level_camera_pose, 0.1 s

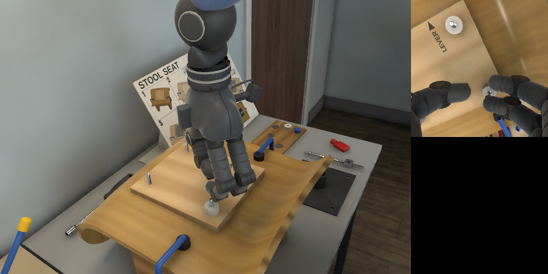R -7 377 447, 0 100 0, 44 0 -90, 18, tips 0 -23 160, 15 20 160, -15 16 160. Base. Camera 625, -4 54 84, 100 7 0
R498594362500600500544500410018t500500500i500500500m500500500 B500500500

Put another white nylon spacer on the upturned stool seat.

R503592372501600500536500407022t500499499i500501500m500505500
